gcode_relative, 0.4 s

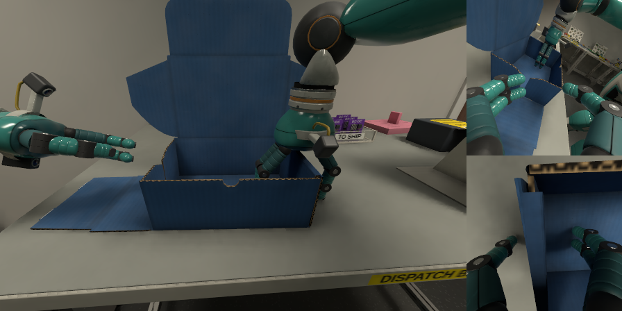R 467 -107 868, 0 3 -100, -3 100 3, 87, tips 0 -52 146, 12 52 147, -12 52 147. L 438 161 959, 9 -97 -24, -90 -18 39, 55, tips 0 36 135, 12 -36 136, -12 -35 136. Base. Head 0 25. Camera 199 0 1064, 91 0 -42, 0 -100 0

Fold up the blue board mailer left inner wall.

T1 G91 G1 X0.0 Y0.0 Z0.0 A0.0 B0.0 C0.0 S91.0
T2 G91 G1 X5.7 Y23.6 Z6.0 A6.8 B-9.3 C-11.6 S55.2
